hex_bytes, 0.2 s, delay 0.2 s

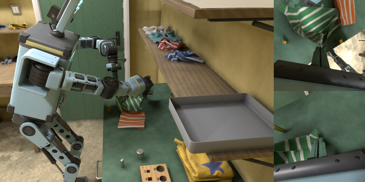R 50 776 1398, -6 77 64, 100 7 1, 2. L -143 653 1381, 15 91 -39, -51 -27 -82, 2. Base. Camera 1600, 0 47 88, 100 0 0

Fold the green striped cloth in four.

8877CD75A74E7D887DFF7800800800800800800FEB800800800
